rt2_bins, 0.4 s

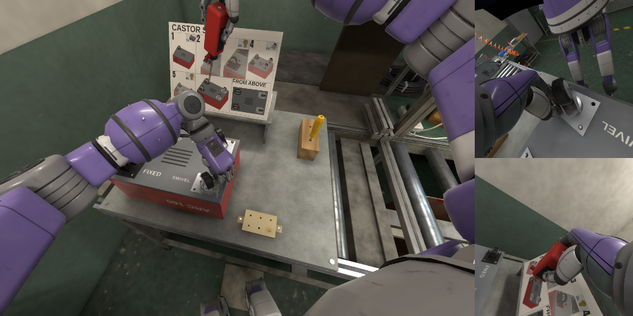R 615 -122 467, 27 22 -94, 72 60 35, 35, tips 18 20 125, 24 71 125, 6 70 125, -10 44 56. L 365 -43 168, 0 1 -100, 87 50 1, 2, tips 16 -37 124, 21 -54 125, 4 -55 125, -13 -50 121. Base. Head -17 53. Camera 89 -21 635, 57 -17 -80, -28 -96 0

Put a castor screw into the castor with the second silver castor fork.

0 128 128 128 128 128 128 200 128 128 128 128 128 128 128 128 128 128 128 128 128 128 128 128 128 128 236 128 134 129 128 125 129 128 124 128 128 126 128 128 128 128 128 128
